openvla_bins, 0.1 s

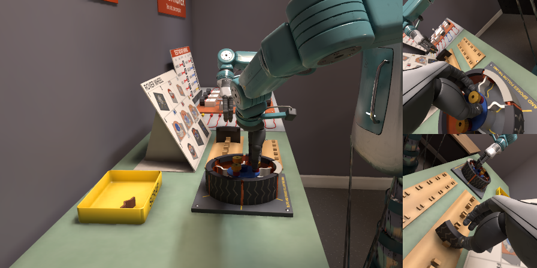R 98 -61 1276, 2 96 27, -14 27 -95, 24, tips 15 27 125, 24 66 125, 7 66 125. L 134 69 879, 1 96 27, -14 27 -95, 28, tips 15 -25 124, 23 -68 126, 6 -68 125. Base. Camera 387, -2 -96 -27

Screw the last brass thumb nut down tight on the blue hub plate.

128 128 128 128 128 128 63 128 128 128 128 128 128 128 128 128 129 128 128 127 109 123 74 128 128 128 128 128 128 128 128 128 128 128 128
